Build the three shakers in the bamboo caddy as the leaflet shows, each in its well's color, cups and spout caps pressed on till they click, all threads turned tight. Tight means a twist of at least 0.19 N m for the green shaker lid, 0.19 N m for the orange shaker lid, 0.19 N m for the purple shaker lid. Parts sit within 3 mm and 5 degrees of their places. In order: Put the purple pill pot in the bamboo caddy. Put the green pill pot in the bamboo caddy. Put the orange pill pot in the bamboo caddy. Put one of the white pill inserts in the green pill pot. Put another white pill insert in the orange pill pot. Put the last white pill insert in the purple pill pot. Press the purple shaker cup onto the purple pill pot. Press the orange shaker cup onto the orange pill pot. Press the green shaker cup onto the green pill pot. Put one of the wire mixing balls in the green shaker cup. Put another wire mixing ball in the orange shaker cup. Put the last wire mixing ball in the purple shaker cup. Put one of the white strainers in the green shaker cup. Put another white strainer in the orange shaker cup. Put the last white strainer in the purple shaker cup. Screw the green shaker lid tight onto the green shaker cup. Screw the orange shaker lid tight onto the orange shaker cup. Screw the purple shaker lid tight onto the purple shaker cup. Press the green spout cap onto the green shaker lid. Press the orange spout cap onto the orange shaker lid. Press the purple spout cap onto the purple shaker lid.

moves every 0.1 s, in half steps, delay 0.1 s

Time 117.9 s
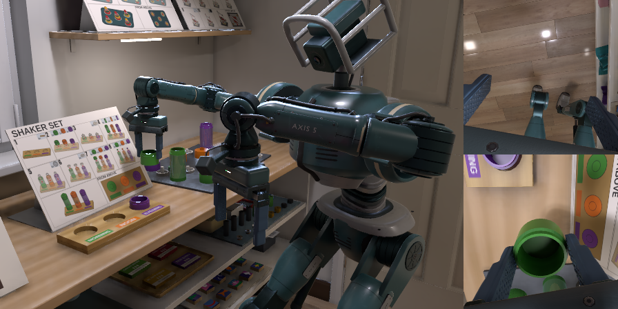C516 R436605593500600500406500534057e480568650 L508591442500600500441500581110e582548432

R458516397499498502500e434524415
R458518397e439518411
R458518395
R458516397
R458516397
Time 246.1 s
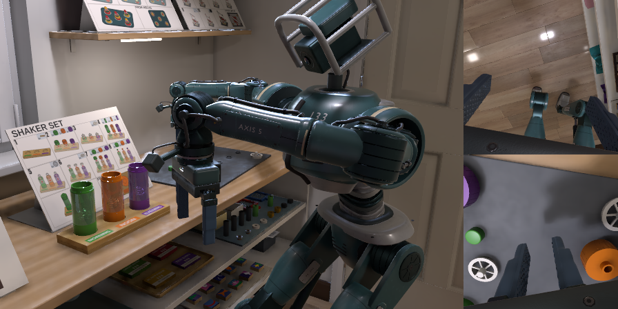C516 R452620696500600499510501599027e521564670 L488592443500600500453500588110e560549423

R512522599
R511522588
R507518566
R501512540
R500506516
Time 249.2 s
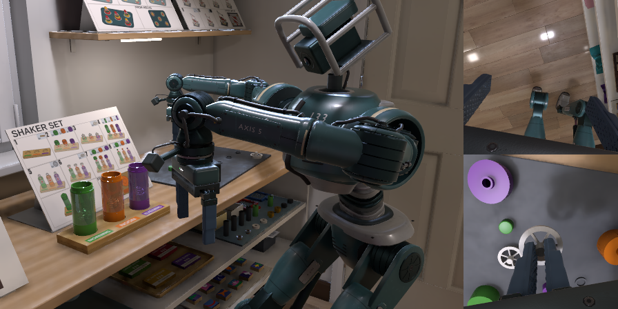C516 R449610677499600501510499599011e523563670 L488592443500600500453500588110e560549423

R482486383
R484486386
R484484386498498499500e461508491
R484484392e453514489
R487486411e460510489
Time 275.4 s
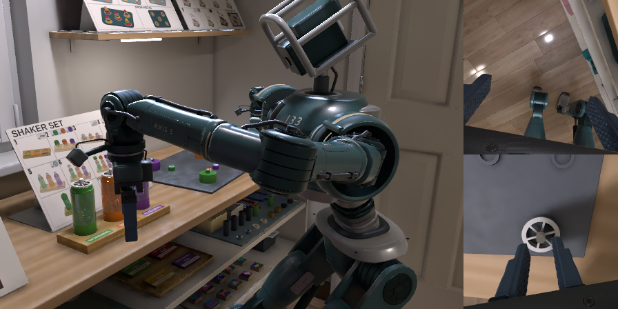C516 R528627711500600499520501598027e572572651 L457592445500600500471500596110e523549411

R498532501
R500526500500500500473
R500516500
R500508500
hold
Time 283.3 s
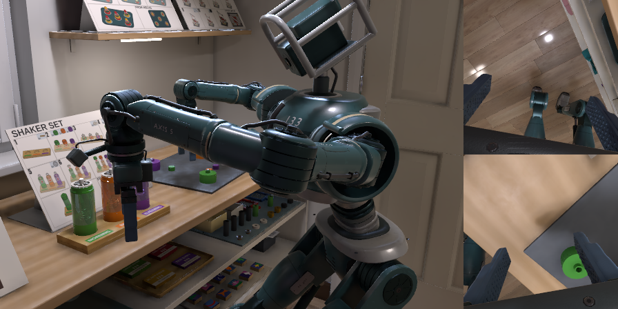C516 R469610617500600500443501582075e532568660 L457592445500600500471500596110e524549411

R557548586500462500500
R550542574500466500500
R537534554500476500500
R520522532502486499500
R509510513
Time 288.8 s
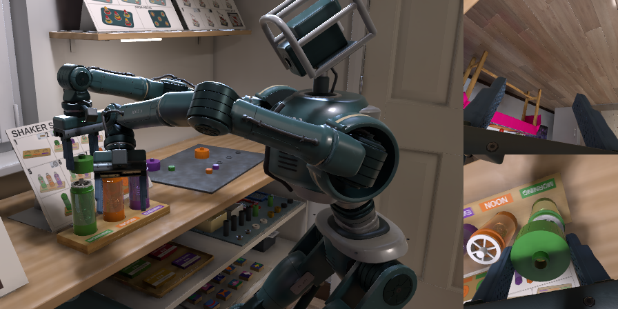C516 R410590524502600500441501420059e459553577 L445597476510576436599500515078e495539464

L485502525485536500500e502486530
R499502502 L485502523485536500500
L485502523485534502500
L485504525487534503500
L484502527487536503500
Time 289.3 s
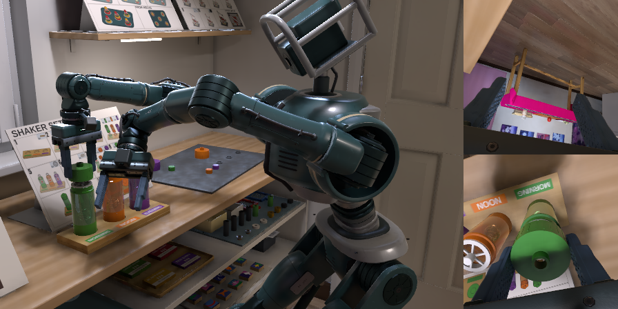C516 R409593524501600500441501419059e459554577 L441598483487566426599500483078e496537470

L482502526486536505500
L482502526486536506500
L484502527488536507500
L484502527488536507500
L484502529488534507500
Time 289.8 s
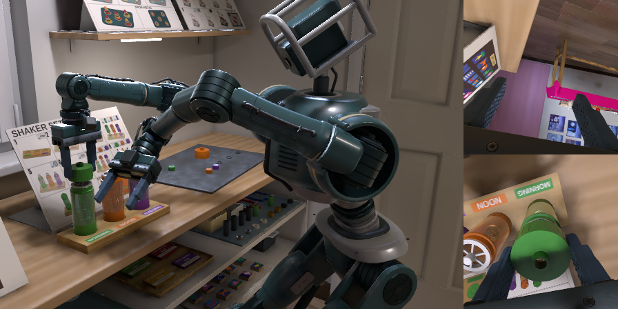C516 R409593524501600500441501419059e459554577 L437599490460556427588500452078e496535474

L485504531488534507500
L485504531489536509500e496508491
L484504529491536510500e494512484
L484504527491536510500e496510484
L486504529491536512500e495514482
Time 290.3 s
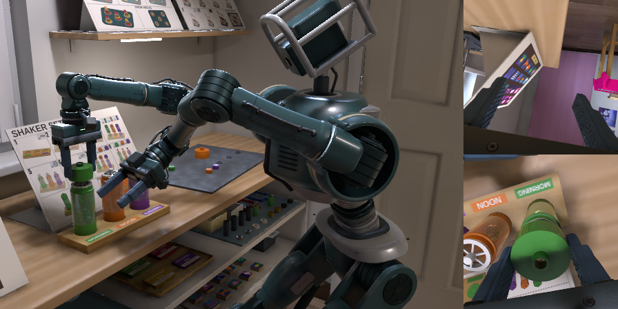C516 R409593524501600500441501419059e459554577 L432599497434544439568500427078e496536473

L486506527492536512500e494514484
L486508527494536513500e495514480
L488508528494536513500e494518478
L489510526494534513500e495514480
L489510524494534515500
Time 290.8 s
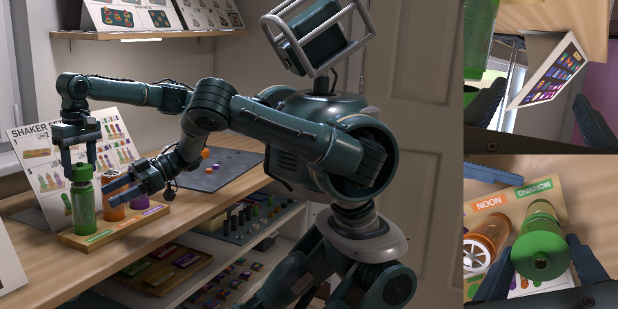C516 R409593524501600500441500419059e459554577 L429601505413532462540500408078e495540467

L489512524496536515500
L489516524498536514500e495524472
L489518524498536514500e493534467
L489522524498536514500e493538465
L489522524500536515500e494546461
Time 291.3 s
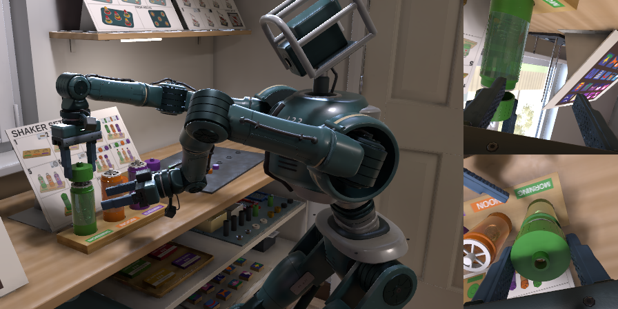C516 R409593524501600500441501419059e459554577 L426605511402518491509500400078e493546461

R500500500 L490526520502536515500e496562447
L493526519504536516500e501566442
L493528517504536516500e506574441
L494530515502534515500e511574445
Re501498502 L495524509503528513500e509558459
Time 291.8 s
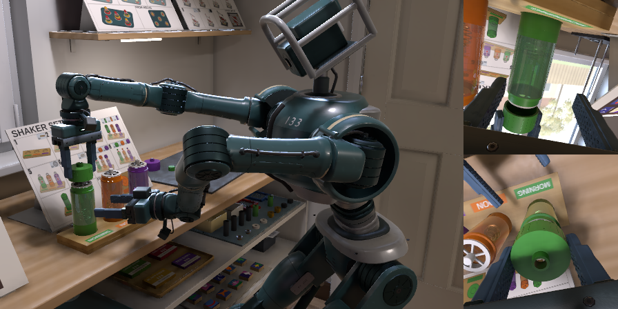C516 R409592524501600500441500419059e459554577 L423612516403505523477500403078e494563447

L498518506502520507500e509538474
L499504504503510505500e506518485
hold
hold
hold
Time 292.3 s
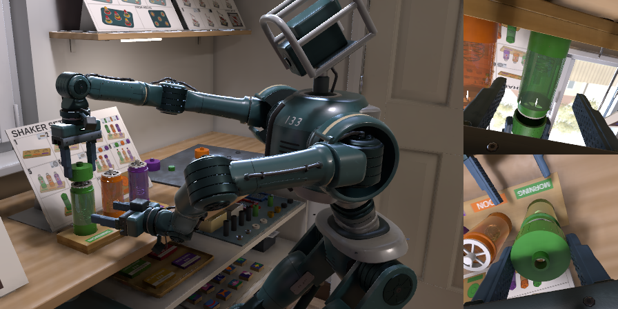C516 R409593524501600500441500419059e459554577 L423616517406500535465500406078e496569443

R500504500 L488498505e499508502
R500510500 L472498511e502520499
R500514500 L456500515
R500516500 L447500519
R500516500 L442500523
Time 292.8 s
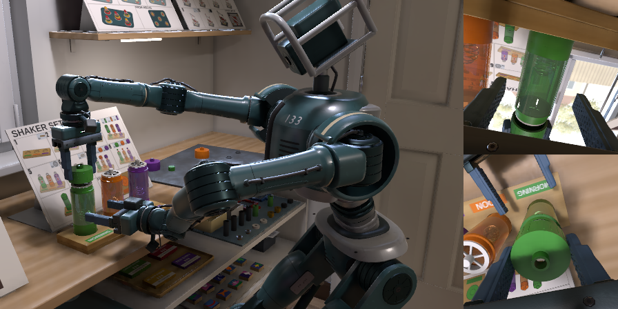C516 R409595524501600500441501419059e459555578 L416616520406499535465500406078e495573447

R500512500 L442500523
R500512500 L453500518
R500512500 L465500513498500499460
R500508500 L479502507498500499460
L493500504500500500460
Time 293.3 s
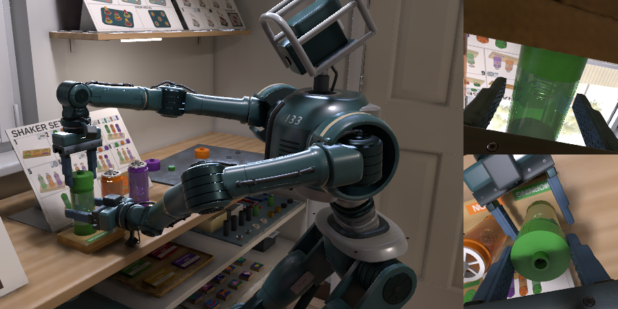C516 R409598524501600500441501419059e459556578 L404615524406500535465499406072e493576454

L498500499500500500460
R500502500 L500500500500500500460
L500500500500500500490
L500500500500500500490
L500500500500500500490
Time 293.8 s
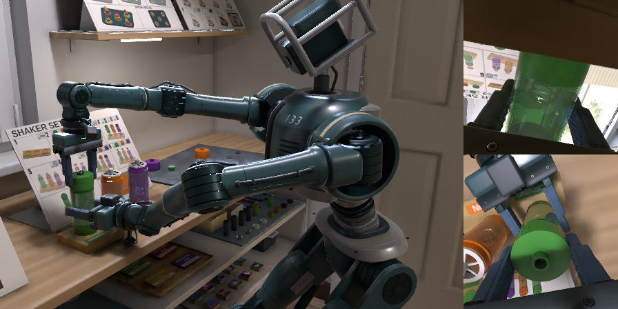C516 R409598524501600500441501419059e459556578 L403616525406500535465500406057e493576454

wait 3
R500506500
R500508500500508500500
R500510500500546500500
R500510500500588500500
R498510499500608500500e503500503
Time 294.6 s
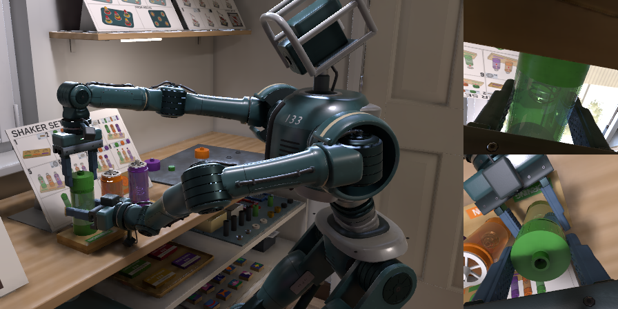C516 R409598524501600500425501434059e459557578 L403616525406499535465500406057e493576455

R498508499500614500500
R498508499500614500500
R498508499499614502500
R500508500501614502500
R498508499501614502500e501496504
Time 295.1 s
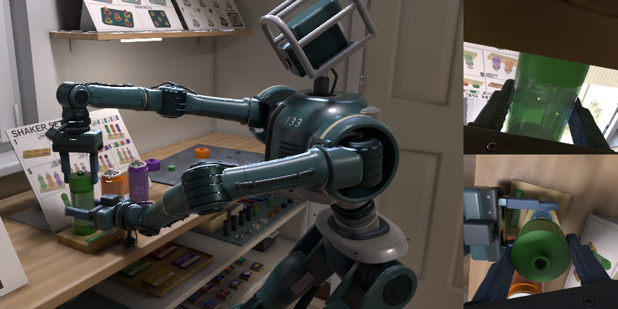C516 R409598524501600500405501530059e459557578 L403616525406499535465500406057e493576454

R498508501502614501500
R498508501502614501500
R499506502502614501500
R499506502502614501500
R499506502502614501500e498500499
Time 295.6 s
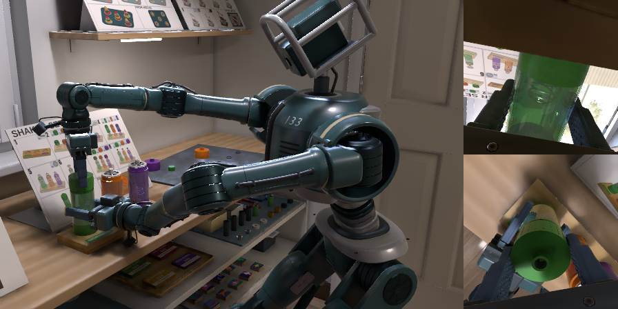C516 R409599524501600499477501597059e459557579 L403616525406499535465500406057e493576454

R499506502502612501500
R499506502502612501500
R499506502502614499500e501494496
R499506502502614499500
R499506502502616499500
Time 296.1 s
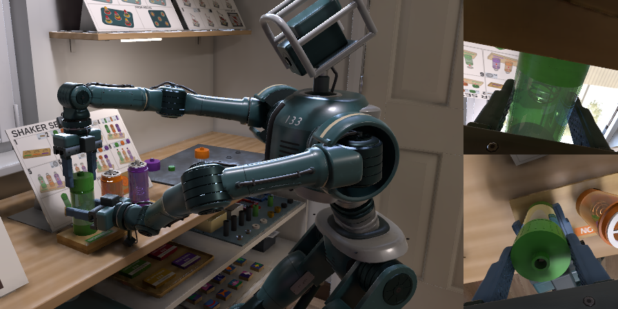C516 R409599524500600499571501571059e459556579 L403616525406500535465500406057e493576454

R500504500502616499500
R500504500502614499500
R502504501502612499500e501496498
R501504502501606498500
R502504501501568498500
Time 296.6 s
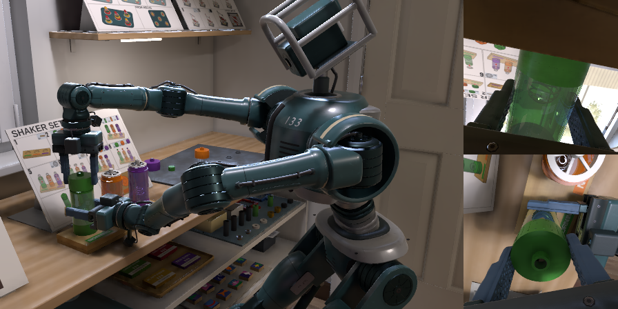C516 R409599524500600500597500476059e459556579 L403616525406500535465500406057e493576454

R500504500501528498500
hold
hold
R500504500501498498513
hold
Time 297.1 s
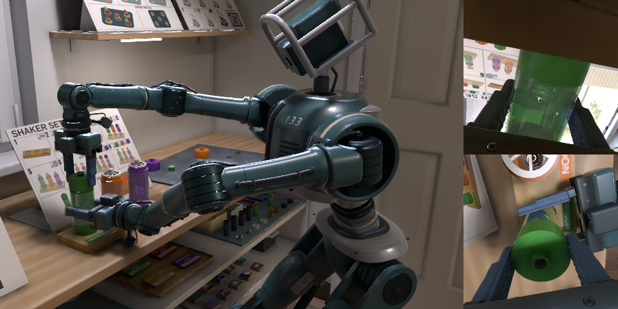C516 R409599524500600500590500456059e459556579 L403616525406500535465500406057e493576454

R500502500
R502498501500500500500
R502498501500494500500
R500498500500458500500
R500500500500416500500
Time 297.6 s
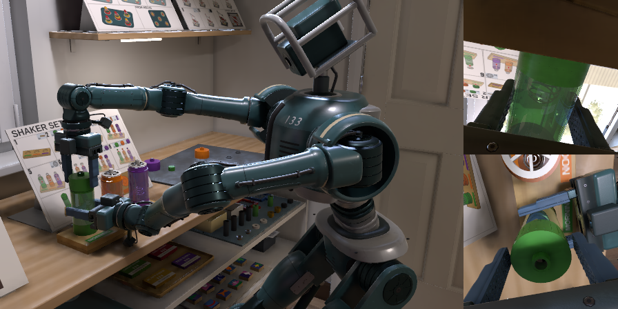C516 R409599524501600500592499461072e459556579 L403616525406500535465500406057e493576454

R500500500500396500500e500498500
R500500500500394500500
R500498500500392500500
R501500498500392500500
R500502500500392500500e499496498
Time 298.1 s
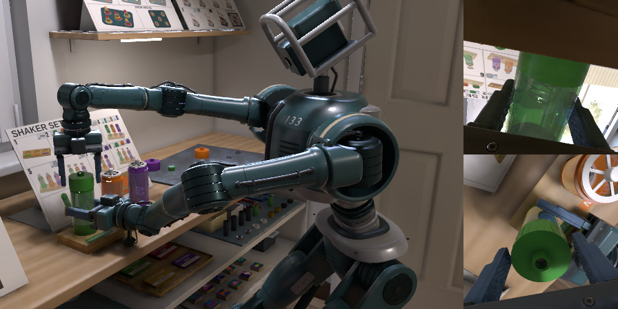C516 R409599524500600500586500551072e459557579 L403616525406500535465500406057e493576454

R500502500500392500500
R500498500500394500500
R500500500501392498500
R500500500501392498500
R500500500500394500500e500498500
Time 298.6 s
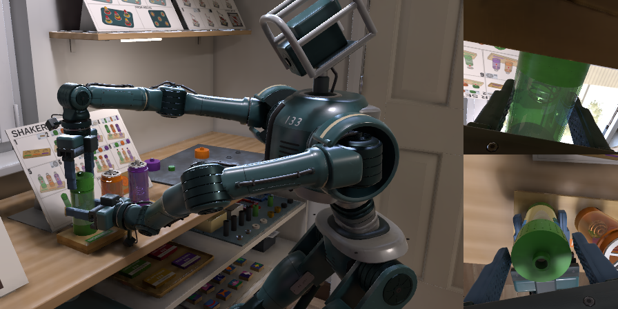C516 R409599524501600500505500600072e459557578 L403616525406500535465500406057e493576454

R500500500500392500500
R500500500500392500500
R500502500500392500500
R500500500500394500500e500494500
R500500500500394500500
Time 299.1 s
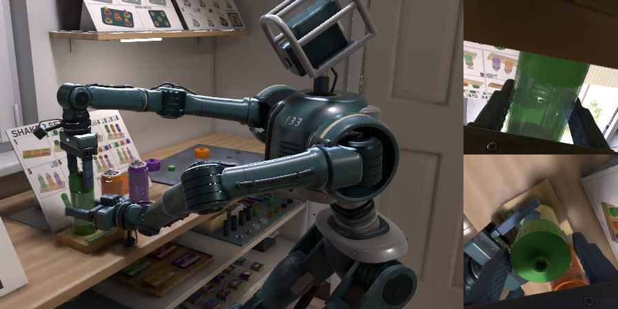C516 R409599524501600500419501559072e459557579 L403616525406500535465500406057e493576454

R500498500500394500500
R502500501500392500500
R500500500500392500500
R500500500500392500500
R500500500500394500500e500496500
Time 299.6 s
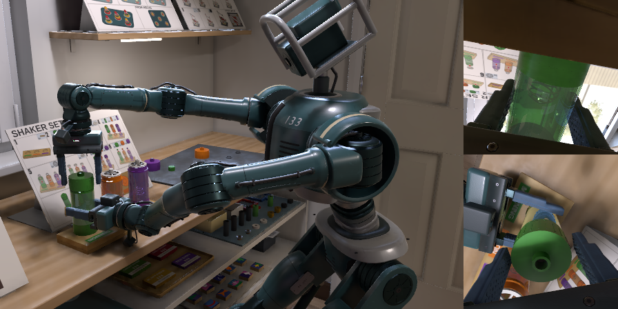C516 R409599524501600500406501466072e459558579 L403616525406500535465500406057e493576454

R500500500500392500500
R498500499500394500500
R500500500500392500500
R500500500500392500500e500496500
R500500500500394500500
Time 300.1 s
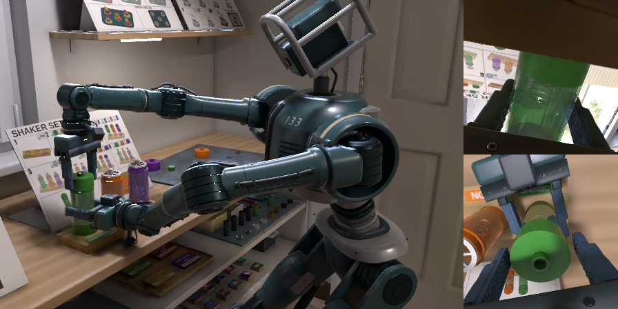C516 R409599524501600500476500403072e459557579 L403616525406500535465500406057e493576454

R500500500500400500460
R500502500500436500460
R500502500500476500460
R500500500500496500460
R500502500500500500490
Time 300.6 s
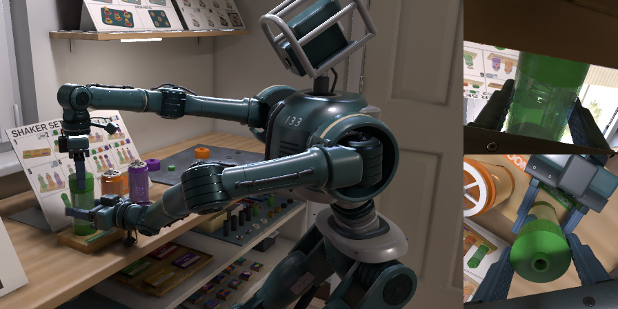C516 R409599524501600500533500406059e459558579 L403616525406500535465500406057e493576454

R500504500500500500490
R500506500500508500490
R500506500500546500500
R500506500500588500500e501496502
R500506500500610500500
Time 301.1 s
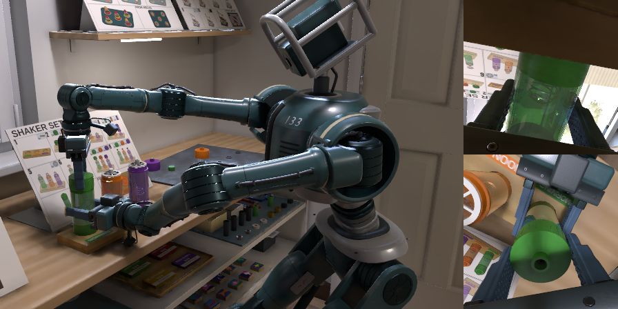C516 R409600524500600500503500400059e459557579 L403616525406499535465500406057e493576454

R500506500500614500500
R500506500500614500500
R500506500500616500500
R500504500500616500500e499498502
R500504500500614500500
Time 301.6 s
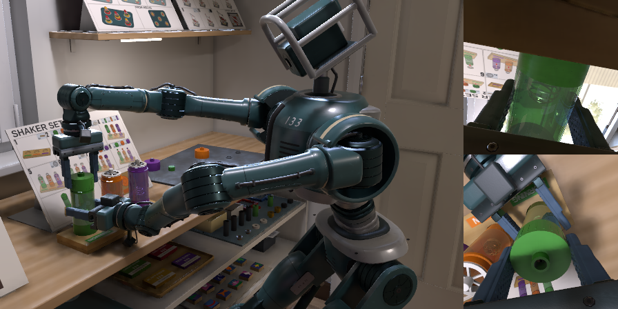C516 R409600524501600500421501438059e459558579 L403616525406499535465500406057e493576454

R500504500502614501500
R500504500502614501500
R500504500502616501500e502496501
R499504502500614500500
R499504502502612501500
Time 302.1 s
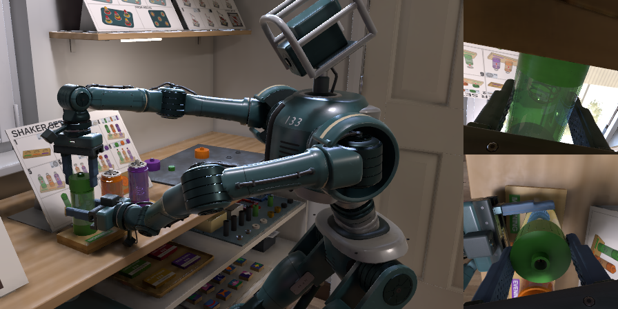C516 R409600524501600499411501546059e459557579 L403616525406499535465500406057e493576454

R499504502502612501500
R500502500502614501500e499500498
R500502500502614501500
R499502502502614501500e501492498
R499502502502614501500
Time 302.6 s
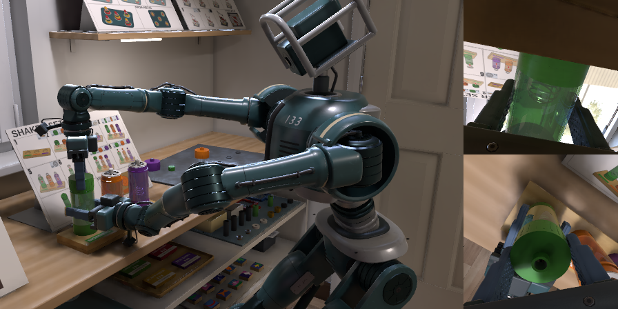C516 R409600524500600499494501600059e459557579 L403616525406499535465500406057e493576454

R499502502501614498500
R500502500502614499500
R500502500502614499500
R500502500502610501500e501494498
R499500502500596500500
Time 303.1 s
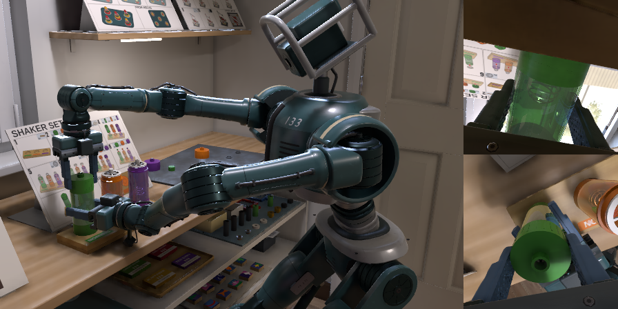C516 R409600524500600500583500556059e459557579 L403616525406500535465500406057e493576454

R499500502501580498500
R500500500501564498500
R500500500502550499500
R500500500502530501500
hold
